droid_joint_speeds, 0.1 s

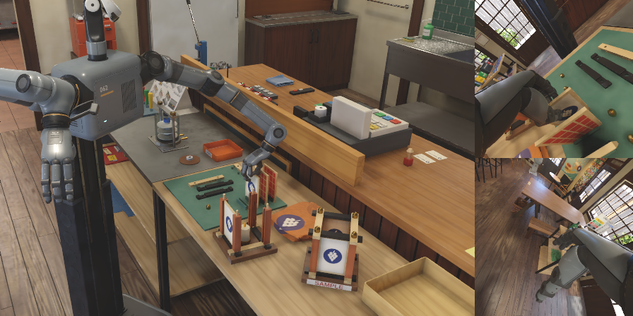R joints 74 133 -68 114 -94 71 -124, 417 -503 555, 0 -1 -100, 64 -77 0, 96, tips 17 -13 122, 29 106 123, 6 107 125, -18 107 121. L joints 33 65 -64 49 -62 85 32, 425 438 141, 0 0 -100, 56 83 0, 20, tips 17 -29 123, 25 -65 124, 6 -65 125, -13 -40 67. Torso joints 890. Base. Camera 1273 -1203 1149, -44 78 -45, 87 50 2

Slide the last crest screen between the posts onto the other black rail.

[0.00, 0.01, 0.00, 0.00, 0.00, 0.00, 0.00, 0.00, 0.000, 0.000, 0.000, 0.000, 0.000, 0.000, 0.000, 0.000, 0.000, 0.000, 0.000, 0.000, 0.00, 0.01, 0.00, 0.01, 0.00, 0.00, 0.00, 0.83, -0.001, -0.030, 0.002, -0.002, 0.027, 0.000, 0.000, 0.031, 0.000, 0.000, 0.000, 0.000, 0.000, 0.000, 0.000, 0.00]
